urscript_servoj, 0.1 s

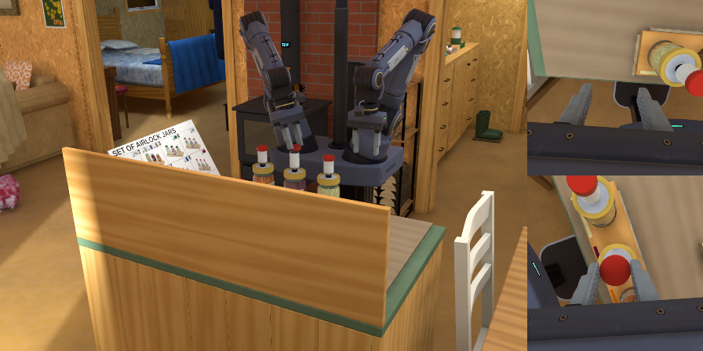R joints -27 22 8 110 -10 46 -34, 374 18 239, 8 31 -95, 97 -25 0, 37. L joints 5 3 7 112 -22 67 11, 363 264 251, 0 0 -100, 0 -100 0, 55. Torso joints 590. Base. Camera 1903 857 783, -79 -50 -35, -52 85 -3
servoj([-0.4756, 0.3760, 0.1450, 1.9217, -0.1745, 0.8110, -0.6001]) # right
rq_move(170) # right
servoj([0.0840, 0.0590, 0.1160, 1.9599, -0.3914, 1.1621, 0.1970]) # left
rq_move(128) # left
set_torso([0.590])
set_base([0.000, 0.000, 0.0000])

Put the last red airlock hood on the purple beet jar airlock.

servoj([-0.5526, 0.4423, 0.1131, 1.8446, -0.2521, 0.9335, -0.5069]) # right
rq_move(192) # right
